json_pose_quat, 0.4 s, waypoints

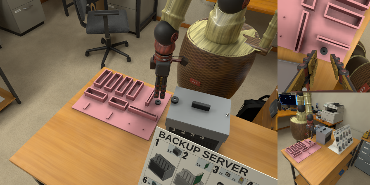R 446 -57 95, 0 1 -100, -81 -59 0, 35. Camera 991 269 737, -54 -43 -72, -64 77 2
{"arm": {"position": [0.446, -0.057, 0.095], "rotation": [0.003, -0.890, 0.455, 0.004], "gripper": 0.035}}

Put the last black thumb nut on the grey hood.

{"arm": {"position": [0.446, -0.058, 0.031], "rotation": [0.002, -0.899, 0.438, -0.001]}}
